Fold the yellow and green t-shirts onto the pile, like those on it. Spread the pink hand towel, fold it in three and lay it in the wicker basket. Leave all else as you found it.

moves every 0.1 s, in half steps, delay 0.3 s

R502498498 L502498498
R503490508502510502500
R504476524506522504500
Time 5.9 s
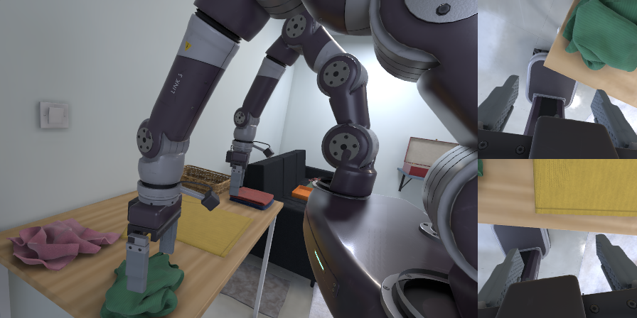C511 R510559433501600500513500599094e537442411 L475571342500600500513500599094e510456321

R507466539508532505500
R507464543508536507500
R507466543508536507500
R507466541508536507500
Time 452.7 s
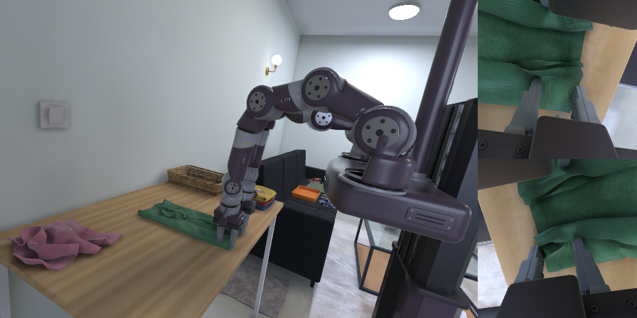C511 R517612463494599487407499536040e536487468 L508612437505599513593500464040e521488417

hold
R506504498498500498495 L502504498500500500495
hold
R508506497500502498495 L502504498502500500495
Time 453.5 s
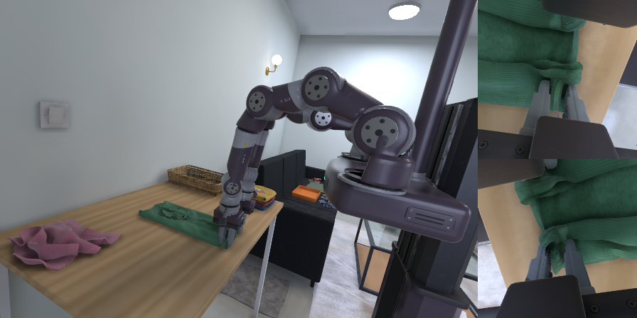C511 R517612463494599488407499537021e536487468 L508612437505599513593500463021e521488417

hold
R508506497500500500496 L502504498500500500496
hold
R506506498498500498497 L502504498500500500497
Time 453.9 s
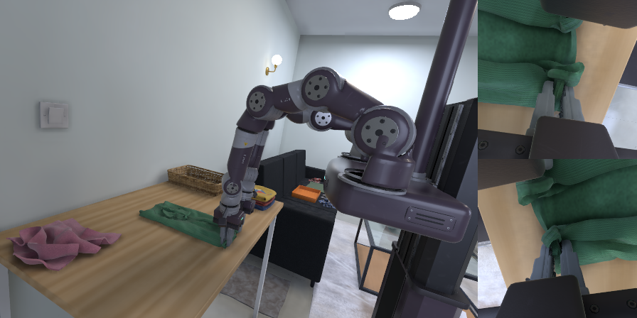C511 R517612463494599487407499537013e536487468 L508612437505599513593500463013e521488417

hold
hold
hold
R506506496500500500497 L502504498500500498497
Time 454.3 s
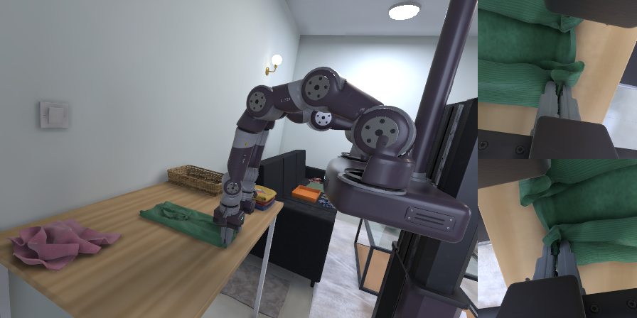C511 R517612463494599487407499536008e536487468 L508612437505599513593501463007e521488417

R510490497500500500504 L506490498500500498504
R515464493498500498504 L510462495500500500500
R523444490 L521444491
R535442486500500500500 L531440486
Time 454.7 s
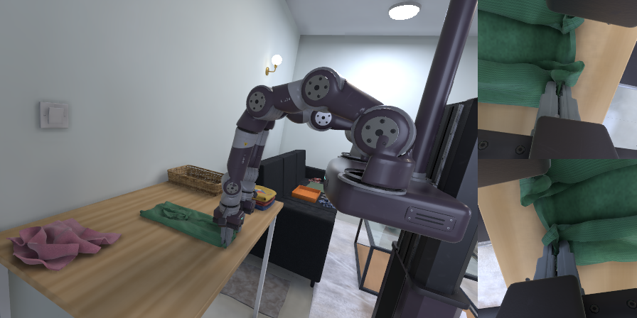C511 R517611463494599487407499536007e536486468 L508611437505599513593500464007e521487417

R541448485 L539448483
R543452483 L539450483
R545452483 L541452483
R549452482 L547452481
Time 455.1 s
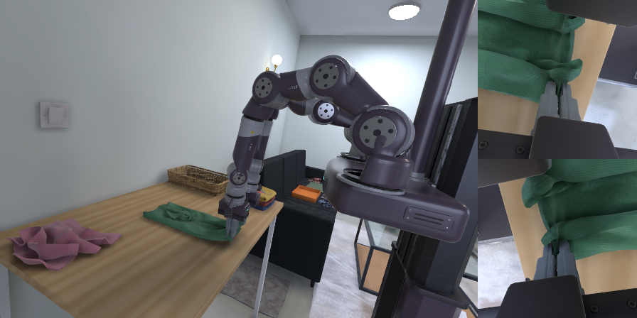C511 R522600461494599487407499536007e538475466 L513600435504599513593501464007e526476415

R556454480 L552452480
R556454478 L554452478
R556456478 L554456476
R558464478 L554464476
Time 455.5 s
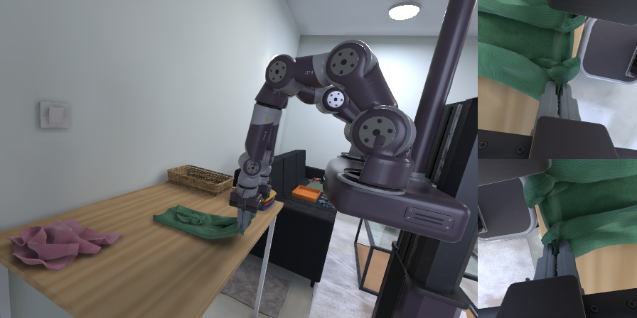C511 R531590458494599487407500537007e544464463 L522590431504599513593501464007e534466411

R558470478 L556470478
R556472478 L556472478
R545478483 L543476481
R525488492 L523488490
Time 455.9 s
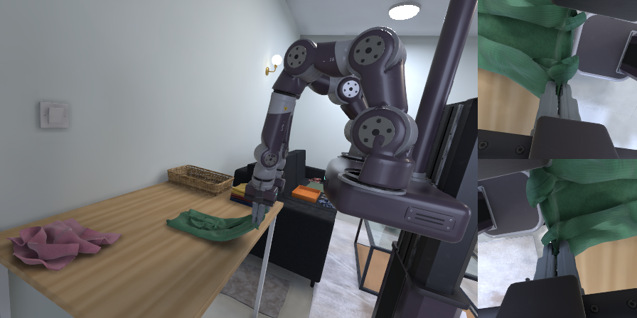C511 R543582453494599487407500536007e553456460 L533582427505599513593501464007e543458407

hold
hold
hold
hold
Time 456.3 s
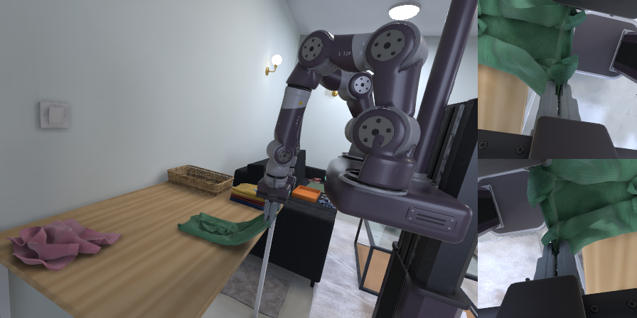C511 R548579451495599487407500536007e558453458 L539579424505599513593500463007e548455404

hold
R502498498
R502500498
Re470498496
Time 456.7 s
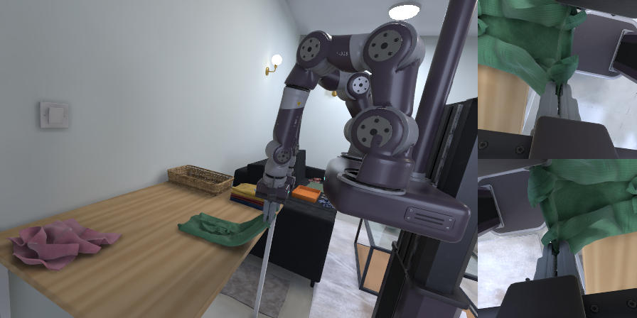C511 R548579451495599487407500536007e557453458 L539579425505599513593500464007e548455404

hold
hold
R477484508 L477484510
R450470520 L452470523
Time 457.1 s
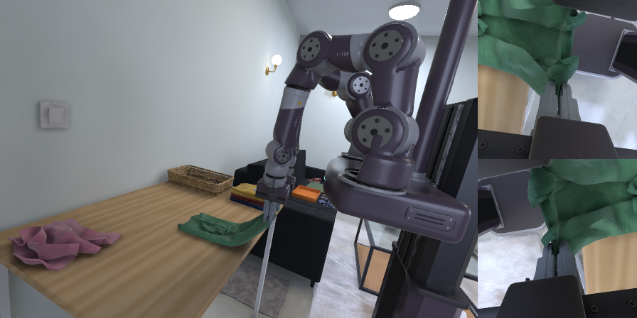C511 R548579451495599487407500536007e557453458 L538579425505599513593500464007e548455404

R436466527 L440468528
R438476526 L440476528
R444484522498500500500 L444482524
R448484520 L448484522500500500500
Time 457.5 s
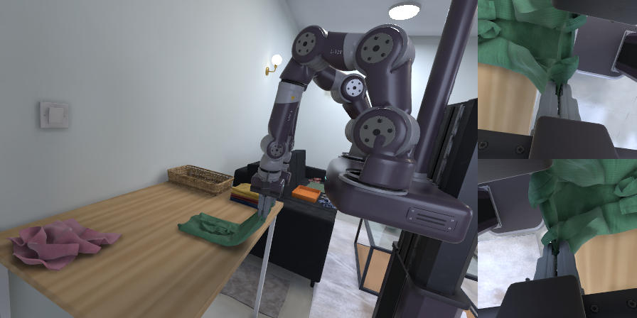C511 R540575454495599487407500536007e552449461 L530575428505599513593500463007e541451408

R444486524498502498500 L444488524500500498500
R424496531498502498500 L423496533500500498500
R417508536496500496500 L413508536498500496500
R428516531496500496500 L426516529
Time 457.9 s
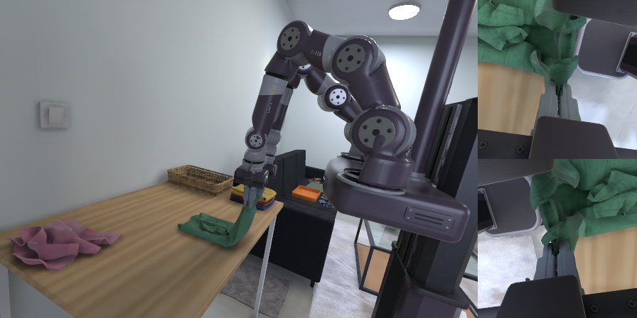C511 R528572459495599485407501536007e551448465 L518572433507599513593498463007e534449410

R446520524496500498500 L444520522498500498500
R455522517496500500500 L457520519498500498500
R459524515496500500500 L459522517
R459530515496502498500 L459530517500500498500
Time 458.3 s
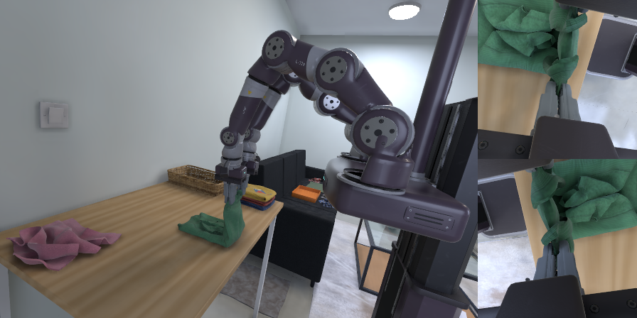C511 R512575465499598482407505536007e546457469 L503575439510599511593495463007e525457412

R461534515496500498500 L461536517500500496500
R461536515496500498500 L461538517498500496500
R459542515494500500500 L459542517498500498500
R453558519494502498500 L455558519498500496500
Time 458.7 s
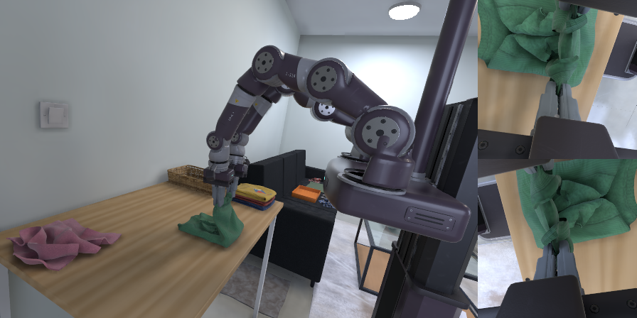C511 R504581469501598479407508536007e541467472 L494581443513599510593492463007e520467414

R451572518492502497500 L452570521498500494500
R457574517492502497500 L457574517498500494500
R467566512494500498500 L467566514
R477554508 L477556510500500498500
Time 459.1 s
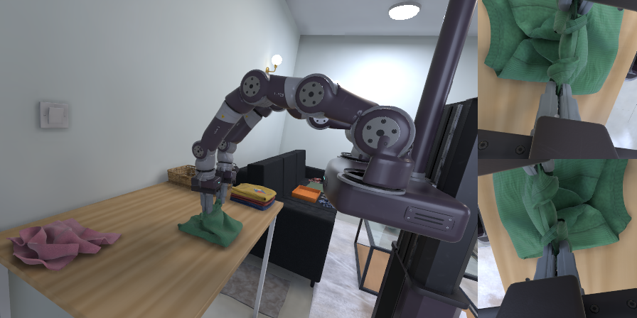C511 R495591472503597476408512536007e538479475 L485591446516598508592488464007e516479415

R488540503498502500500 L487540507
R496522502 L496520502
R500506500 L500504500
hold
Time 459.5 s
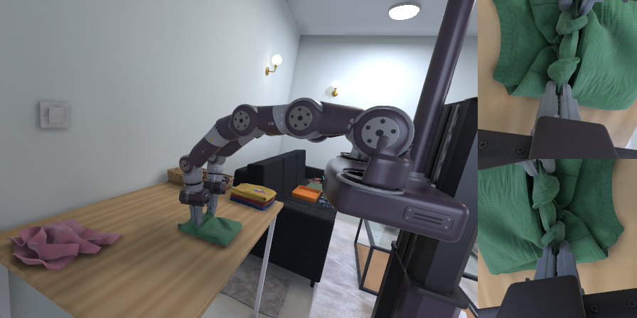C511 R488604475505596472408515536007e537502477 L479604449520598507592484464007e513502415

hold
hold
hold
hold
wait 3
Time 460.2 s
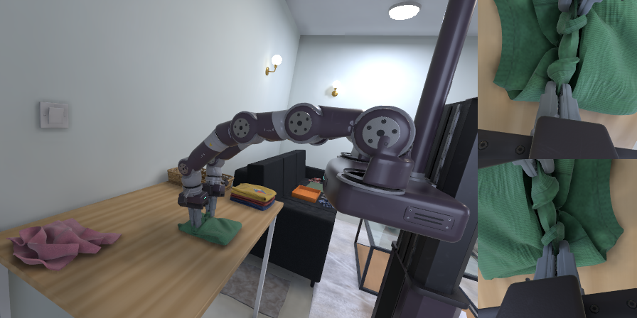C511 R488606475505596472408516536007e538508477 L478606449519598507592485464007e513506415

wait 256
R500498500500500502533 L500498500500500502534
R496498502502500504500 L496498502502500504500
R492496503502500504500 L490498503502500504500
R488496503502500504500 L488496503502500504500
R488494503502500504500 L490494503502500504500
R492490503502500506500 L490490505504500506500
R496484502503500508500 L494484504504500506500
